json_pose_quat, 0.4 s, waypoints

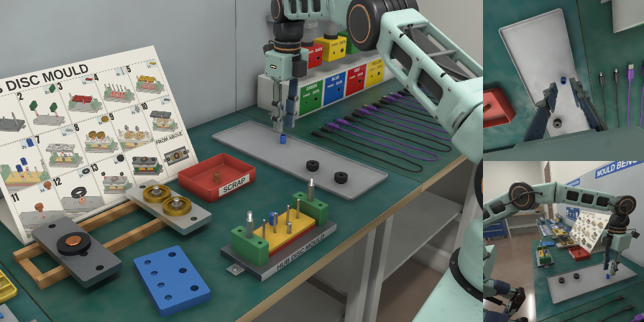R 628 -333 65, 0 1 -100, -10 -99 -1, 32. Base. Camera -21 633 561, 56 -69 -46, -77 -63 0
{"arm": {"position": [0.628, -0.333, 0.065], "rotation": [0.004, -0.999, 0.052, 0.002], "gripper": 0.032}, "base": [0.000, 0.000, 0.000]}

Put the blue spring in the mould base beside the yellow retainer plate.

{"arm": {"position": [0.629, -0.333, 0.060], "rotation": [0.002, -0.999, 0.052, 0.002]}}
